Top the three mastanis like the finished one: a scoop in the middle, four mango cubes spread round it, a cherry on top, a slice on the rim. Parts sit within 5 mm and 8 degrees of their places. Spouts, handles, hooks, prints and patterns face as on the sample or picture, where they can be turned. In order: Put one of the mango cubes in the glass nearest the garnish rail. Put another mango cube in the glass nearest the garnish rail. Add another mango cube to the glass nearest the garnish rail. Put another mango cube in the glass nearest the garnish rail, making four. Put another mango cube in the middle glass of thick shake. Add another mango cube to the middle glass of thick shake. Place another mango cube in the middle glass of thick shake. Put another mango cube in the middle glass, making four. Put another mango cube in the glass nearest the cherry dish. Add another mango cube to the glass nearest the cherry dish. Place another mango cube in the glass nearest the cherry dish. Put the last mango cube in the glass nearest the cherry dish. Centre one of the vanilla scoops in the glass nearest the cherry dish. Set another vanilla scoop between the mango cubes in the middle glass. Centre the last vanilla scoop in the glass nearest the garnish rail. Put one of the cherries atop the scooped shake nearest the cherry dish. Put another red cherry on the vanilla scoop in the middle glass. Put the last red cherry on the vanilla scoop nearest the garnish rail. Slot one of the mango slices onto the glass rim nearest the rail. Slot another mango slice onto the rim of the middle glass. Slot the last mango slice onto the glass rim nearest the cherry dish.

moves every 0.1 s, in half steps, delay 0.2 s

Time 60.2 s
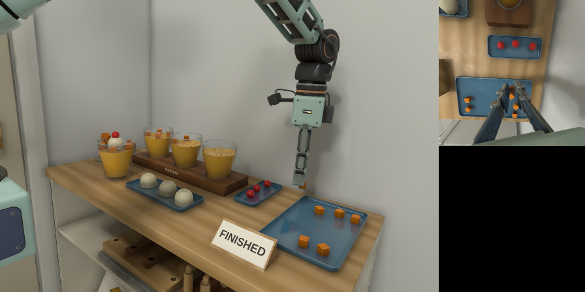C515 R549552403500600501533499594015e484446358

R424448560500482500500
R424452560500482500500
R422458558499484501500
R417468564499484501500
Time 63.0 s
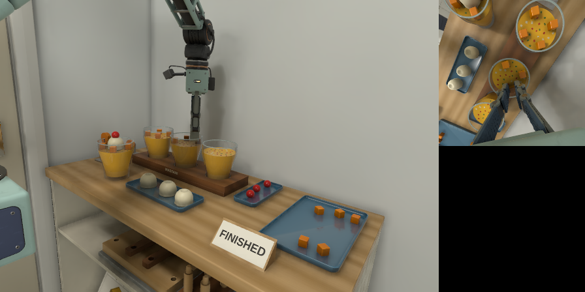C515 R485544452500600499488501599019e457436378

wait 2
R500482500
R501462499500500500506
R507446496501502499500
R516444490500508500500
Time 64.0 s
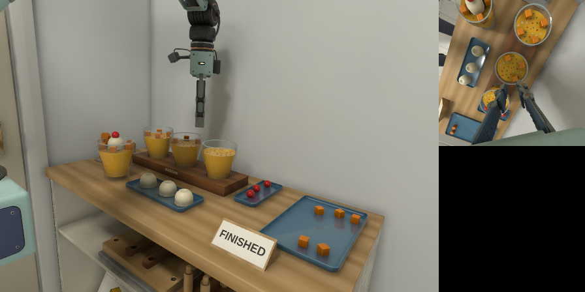C515 R490532448501600500498500600026e455432374

R571508449500538500500
R571510449500538500500
R571508446500538500500
R569508448500538500500e517506489
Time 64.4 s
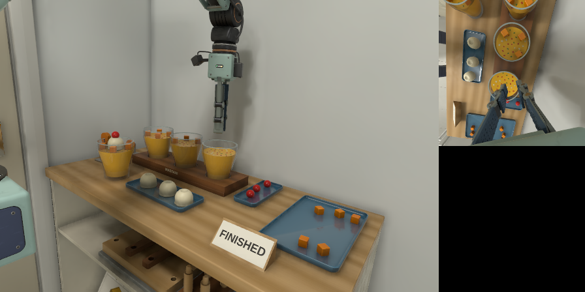C515 R505534438500600500526500597026e460432370

R571510449500538500500e517508491
R569514450500536500500
R569520448500538500500
R566524450500538500500
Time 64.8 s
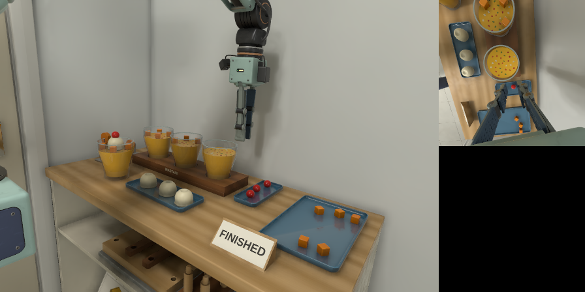C515 R521536426500600500552500585026e464433367

R565528452499536499500
R565534452499538499500
R565536455500538500500
R565536452501538499500
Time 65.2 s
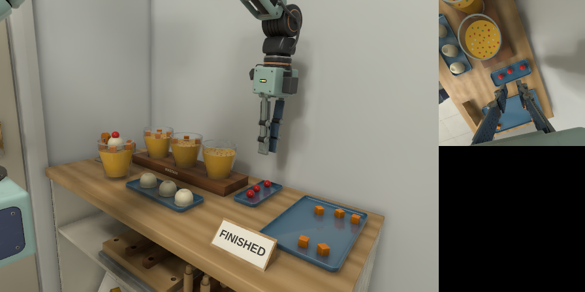C515 R535542415500600500574501567026e471437365

R564536453501538499500
R564536453499536499500
R562536455499536499500
R558532459501532499500
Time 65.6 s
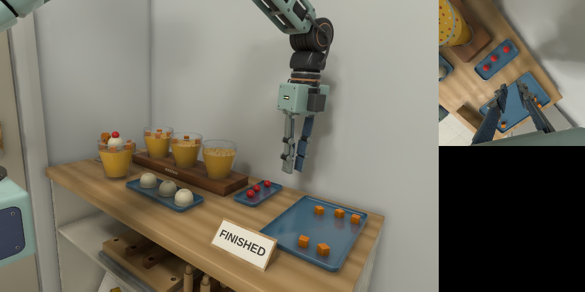C515 R549549405500600500590500543026e479444364

R542522469501524499500
R525514480500516500500
R511506491499508499500
R504502496
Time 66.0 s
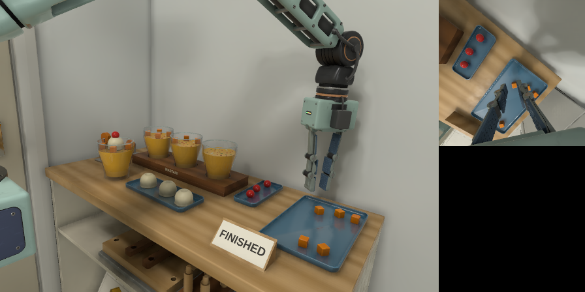C515 R560556397500600500597500523026e486452362

hold
hold
R500514500
R500528500
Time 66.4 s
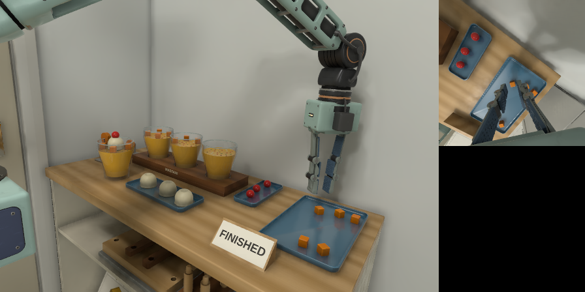C515 R561556396500600500598500521026e487453362

R500536500
R500536500
R500530500
R500522500
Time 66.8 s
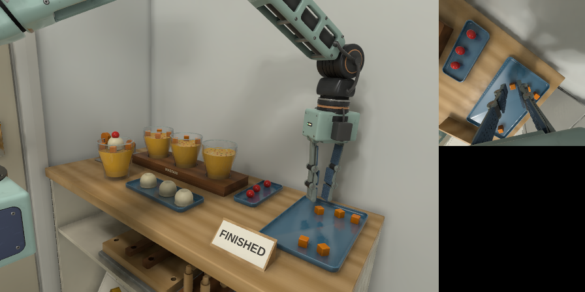C515 R561562396500600500598500521026e488455363

R500512500
R500506500
hold
hold
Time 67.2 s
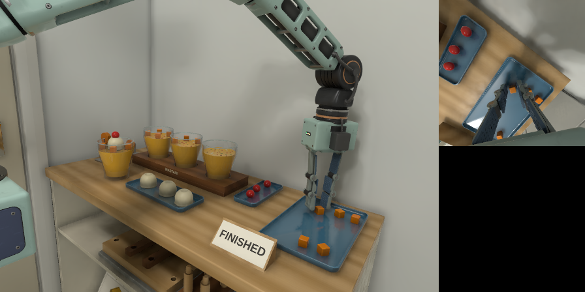C515 R561566396500600500598500521026e489457363

R500500500500500500487
hold
hold
hold
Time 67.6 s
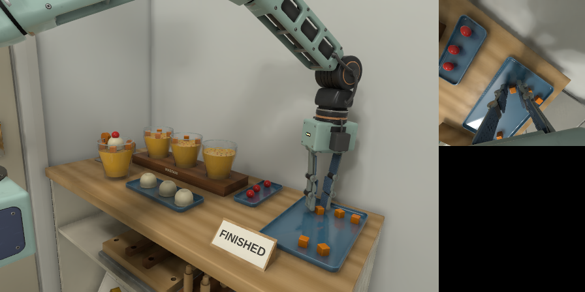C515 R561566396500600500598500521022e489457363

hold
hold
R500482500
R499464501
R489442509
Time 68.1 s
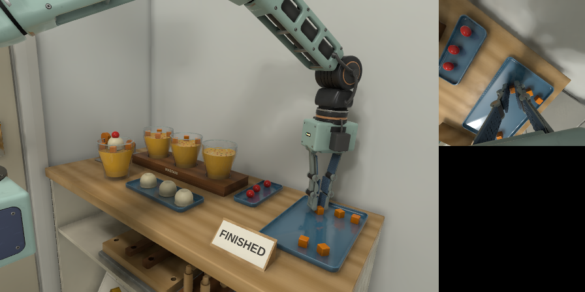C515 R561566396500600500598500521015e489457363

R472430517
R448434533500502500500
R428446544
R419454550499502501500
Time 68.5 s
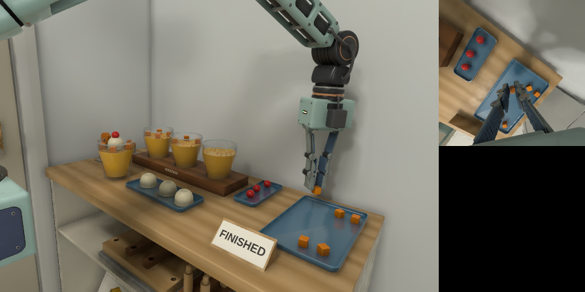C515 R557553399501600500598499521015e485451363

R417456550500504503500
R417456550e442458516
R418458551500502500500
R417464552499502501500
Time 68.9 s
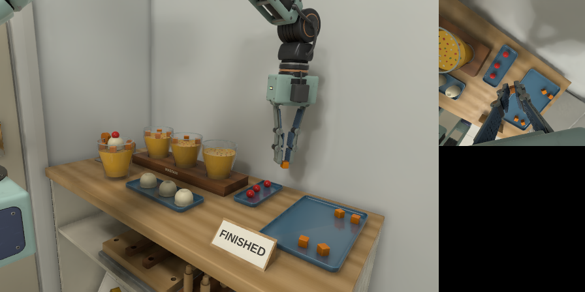C515 R539543409500600500598500519015e473439365

R414468552499504501500
R412476554
R412486554501502501500
R411494555500502503500
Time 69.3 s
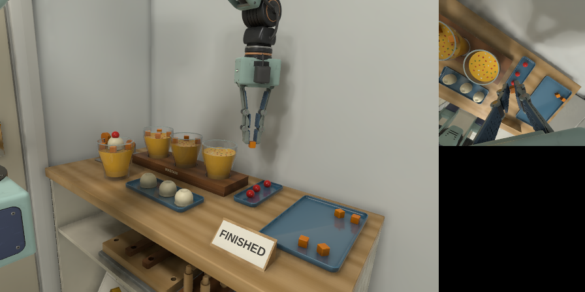C515 R521535421501600500599499516015e460431368

R408498555499504501500
R410500557
R411500555501502501500
R415500551501502501500
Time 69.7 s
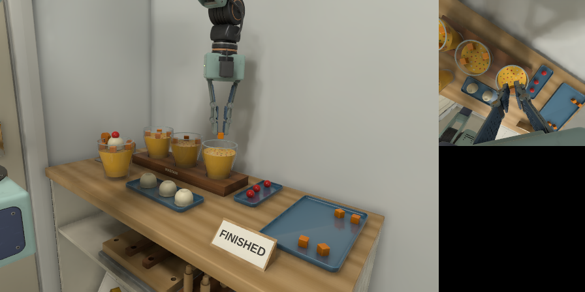C515 R501534433500600500599500514015e451428371

R424500545
R441500537500502500500
R462500524
R484500510
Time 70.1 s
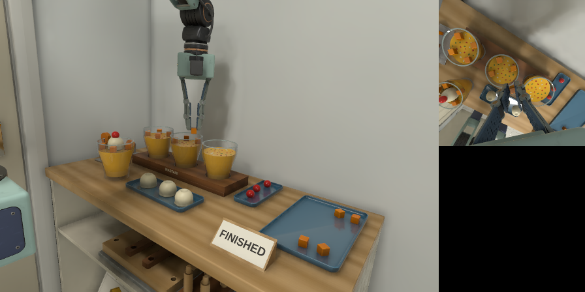C515 R483534444500600500599500513015e444427374

hold
R500500500501500501500
hold
R500502500
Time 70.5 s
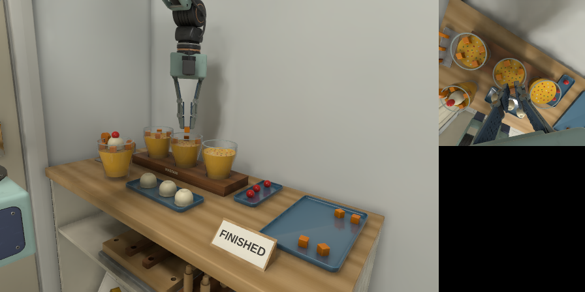C515 R480534446500600500599500512015e442427375

R500514500
R500528500
R500534500
R500532500
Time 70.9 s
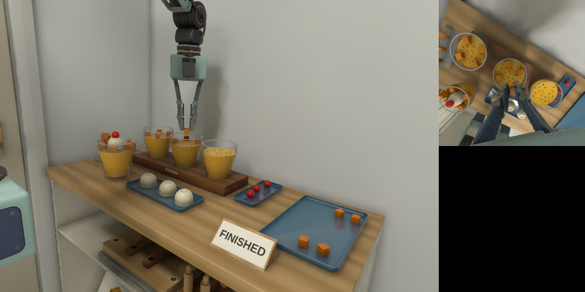C515 R480536446500600500599500512015e442428376

R501528499
R500522500
R500514500
R500506500500500500505
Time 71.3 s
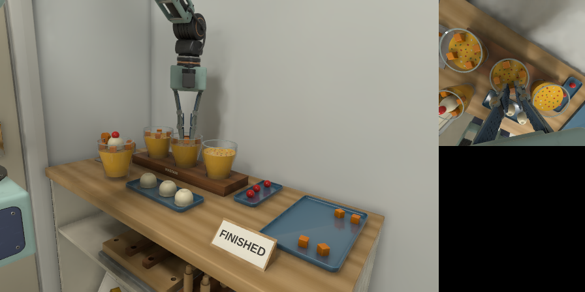C515 R480542446500600500599500512015e443430378

hold
hold
hold
hold
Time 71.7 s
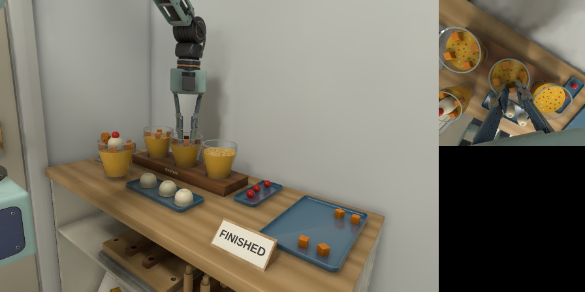C515 R480544446500600500599500512020e444430378

hold
R500484500
R501464499500500500506
R507448496
R518442490
R542464474499498501500
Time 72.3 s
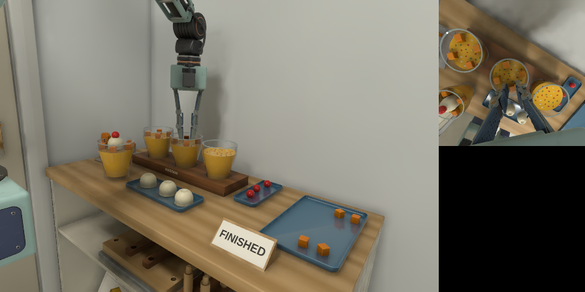C515 R480540446500600500599500512020e443429377

R568490460499494501500
R588508452500494500500
R590510449500494500500
R592510448500494500500
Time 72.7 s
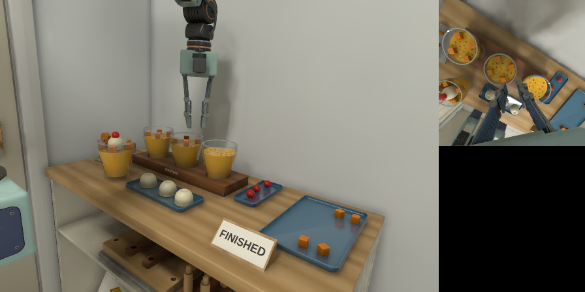C515 R489532440500600500599500514026e446427373

R592510448500494500500
R592512448499494499500
R593514446500494497500e540518494
R592520448501494499500
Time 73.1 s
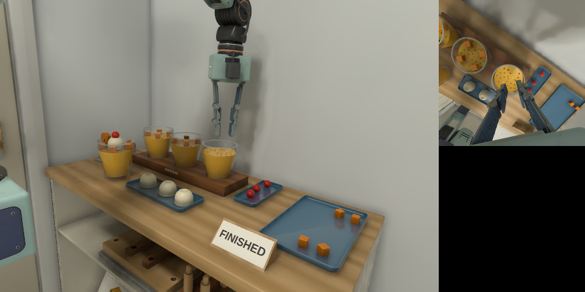C515 R509535429499600500598501519026e455429370

R589526448500494500500
R589532448499494499500
R586534450500494497500
R586536450501494499500
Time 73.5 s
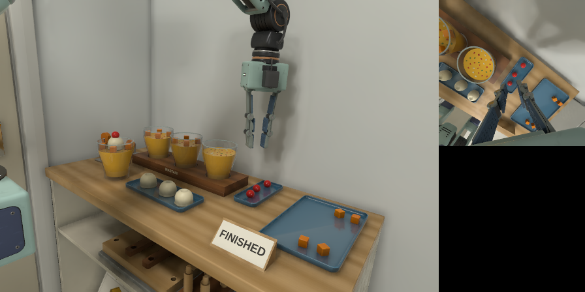C515 R529539417499600500597501523026e465435368

R588538449500494500500
R588538449499494499500
R586536450500494497500
R583534453501494499500
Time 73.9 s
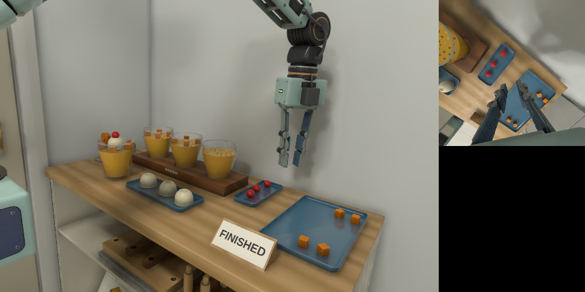C515 R548547406499600500596501528026e478444365

R575532459501494499500
R557524469
R534514480500498497500
R516506490
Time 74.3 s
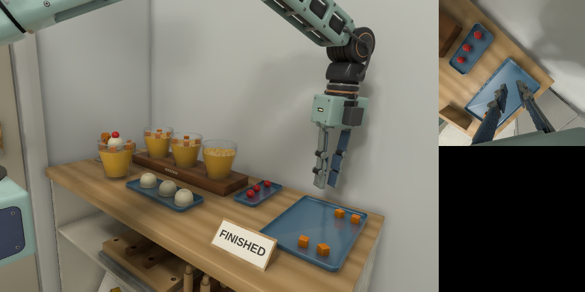C515 R566554396499600500595501533026e490458361

hold
hold
hold
R500514503
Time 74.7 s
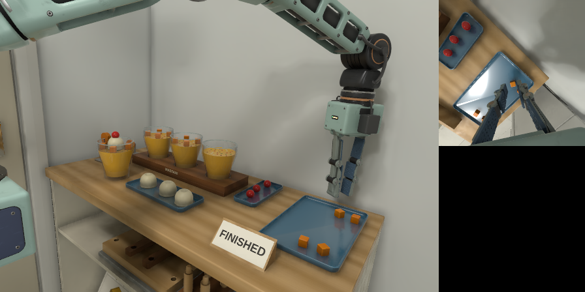C515 R571556393500600500594500533026e493462360

R500528503500502500500
R501536501
R501534501500502500500
R500528500
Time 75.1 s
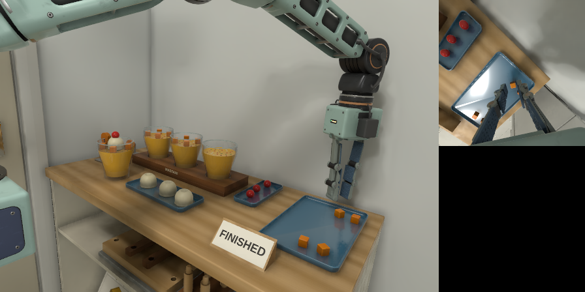C515 R571559393500600500594500533026e493463361

R500522500
R500512500
R500506500
hold
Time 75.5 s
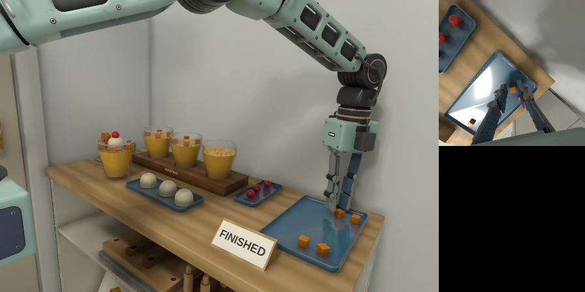C515 R571566393500600500595500532026e495466361

hold
R500500500500500500487
hold
hold
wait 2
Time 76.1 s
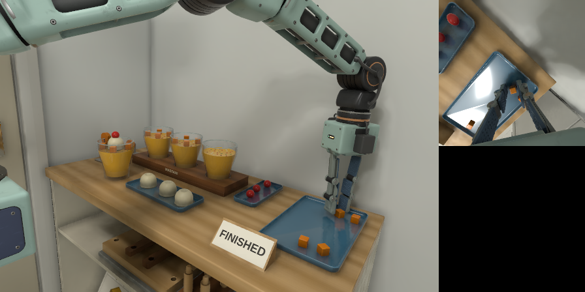C515 R571566393500600500595500532026e495467361

hold
hold
hold
R500482500
R500462500
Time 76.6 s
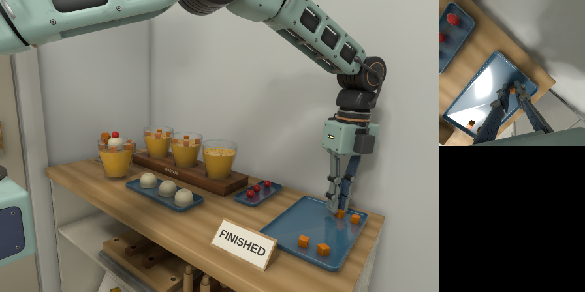C515 R571566393500600500595500532015e495467361

R493444504500506500500
R482436510500514500500
R466448517500522500500
R455466523500530500500
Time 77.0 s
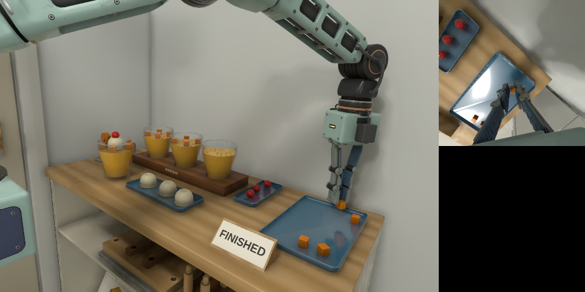C515 R570559394500600500595500530015e493463361

R451478527499536501500
R448480527499538501500
R448480527500538500500
R448478527500538500500
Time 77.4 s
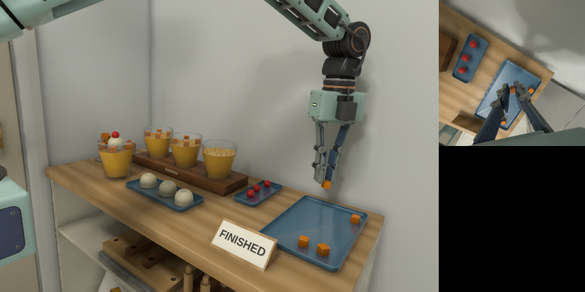C515 R562550398500600500600500509015e486452363

R448478527500536503500
R448478527500536503500e459472521
R448478527499536501500
R449478528500536500500
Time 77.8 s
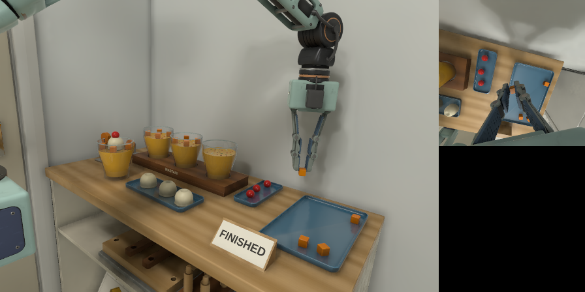C515 R550546404500600500598500481015e477444366

R448480527500538500500
R448480527499538501500
R449480528499536501500
R448478527500536500500
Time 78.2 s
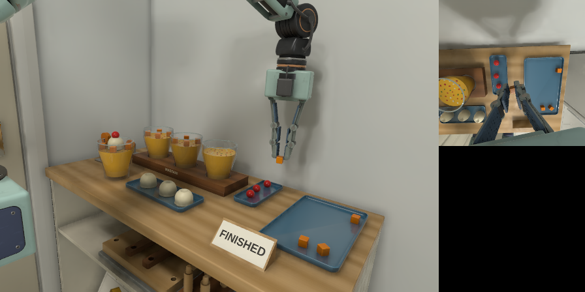C515 R539541410501600500589500454015e467438370

R448478527501538501500
R448482527500538503500
R446488528499538501500
R446490528500536500500
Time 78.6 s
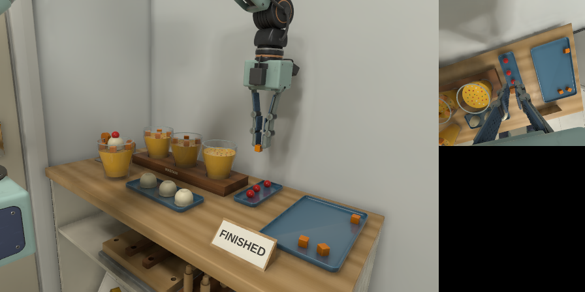C515 R527536416501600500573500431015e459433372

R445494527500536500500
R446496528499538501500
R445500530499538501500
R445500530500536500500
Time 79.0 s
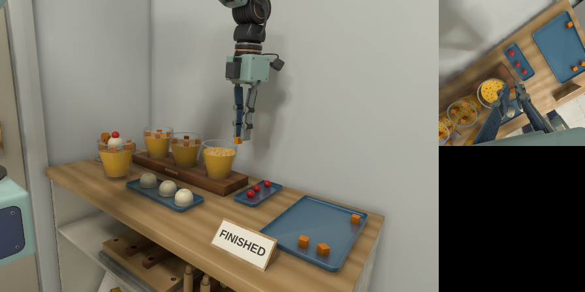C515 R516534422500600500551500414015e450430374

R448500527500534500500
R452498526501532501500
R465500518501526501500
R477500511500516500500
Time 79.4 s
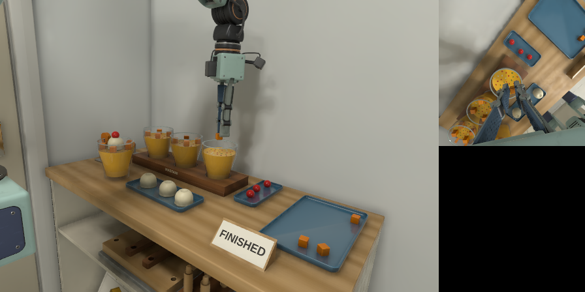C515 R504534429500600500525500403015e443428376

R489500506
hold
hold
R500516500
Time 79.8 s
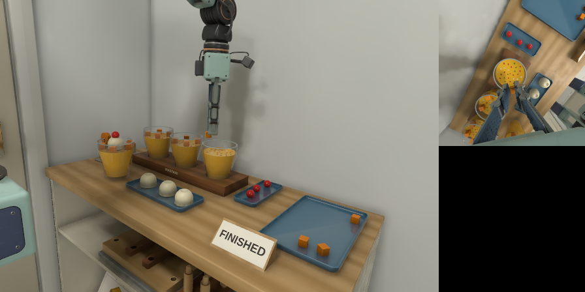C515 R498534432500600500512500401015e440428377

R499530499500502500500
R499534499
R500530500
R500526500
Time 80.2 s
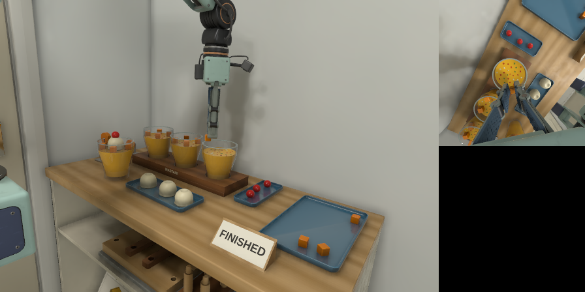C515 R498537431500600500512500401015e440429378

R500522500
R500514500
R501506499500500500505
R501502499
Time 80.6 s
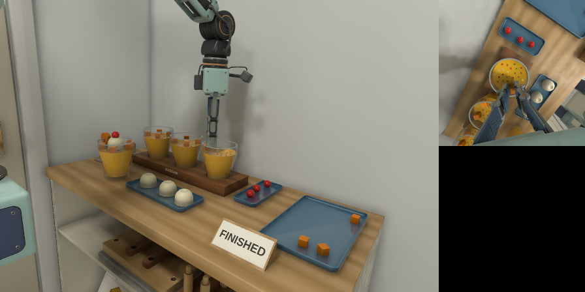C515 R498543432500600500511500401015e441430380

hold
hold
hold
hold
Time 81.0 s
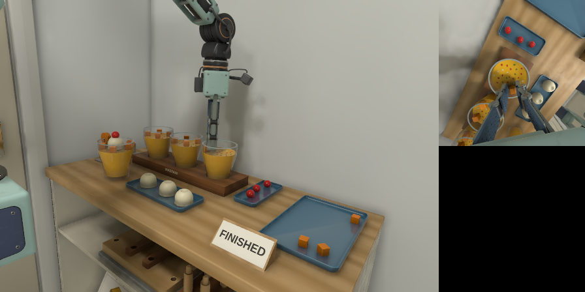C515 R498544431500600500511500401020e441431380

R500484500
R500464500500500500506
R506448497500498500500
R516446490500496500500
R541468476500490500500
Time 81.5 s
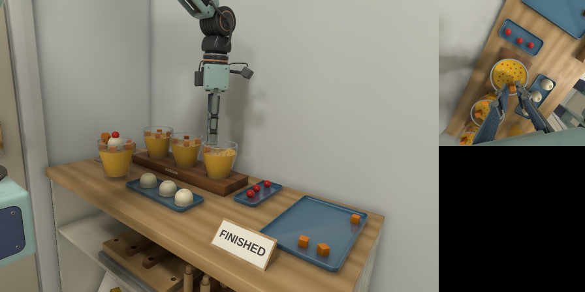C515 R498539431500600500512500401024e441429379

R564496462500482500500
R581514453500478500500
R586518448500478500500
R589522445500476500500
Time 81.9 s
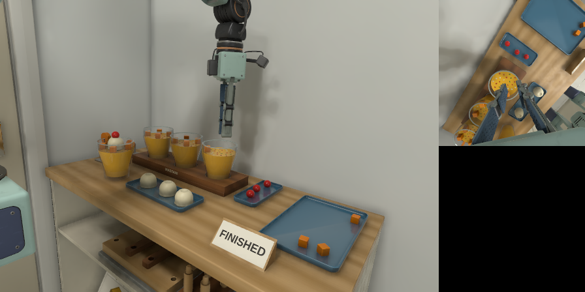C515 R509534425500600500521500402026e444428375

R588526446500476500500e555528499
R586528448500476500500
R588530446500476500500
R589530448501476499500
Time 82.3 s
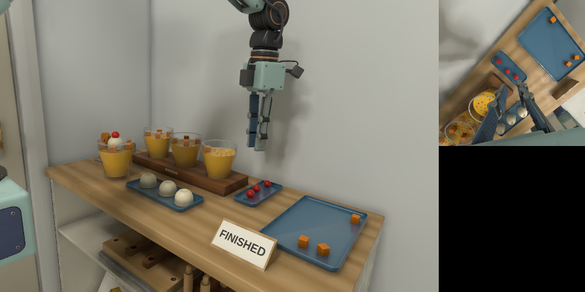C515 R528539413499600500538500408026e456433374

R589532448500476497500
R585530449500478497500
R586532448501478499500
R585532449501476499500
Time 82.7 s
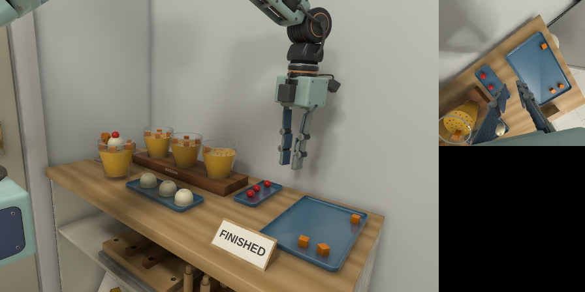C515 R547545402500600500555500416026e470441371

R586530448499476499500
R582528449499478499500
R575528453501480499500
R555520467501484499500
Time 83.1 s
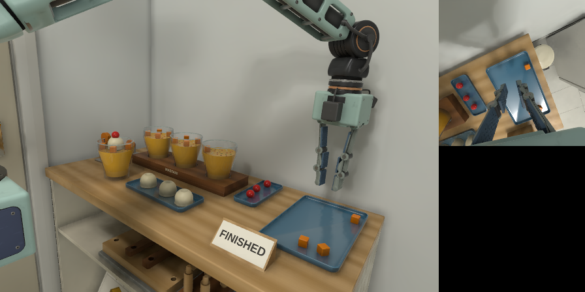C515 R566552390499600499569500427026e485453366

R535512479501490499500
R517506491
hold
hold
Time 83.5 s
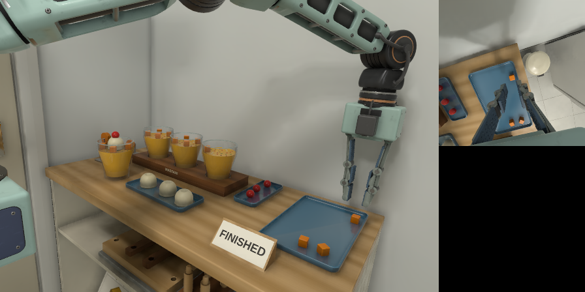C515 R576556383499600500576501435026e494465360

hold
R500512500499500499500
R501528499
R500536500
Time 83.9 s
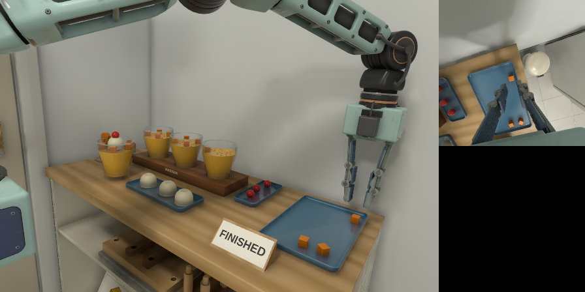C515 R576556384500600500576500435026e494465360

R500534500
R500530500
R500522500
R500512500
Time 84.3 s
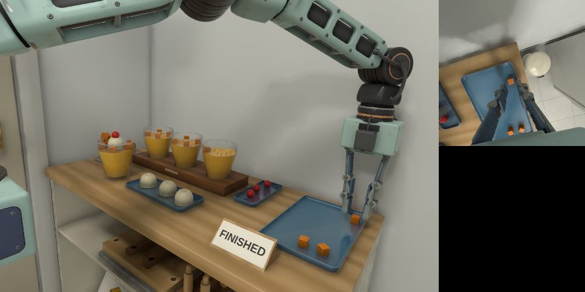C515 R576564384500600500576500435026e495468361

R500506500
hold
hold
R500500500500498500487
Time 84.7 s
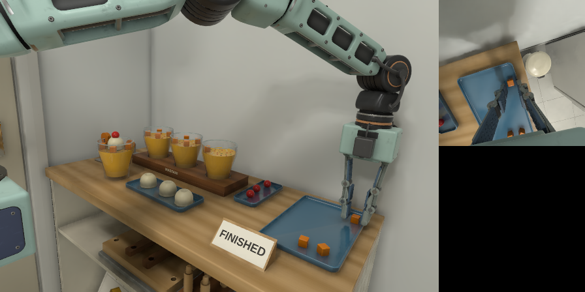C515 R576566384500600500576500435026e496469361

hold
hold
hold
hold
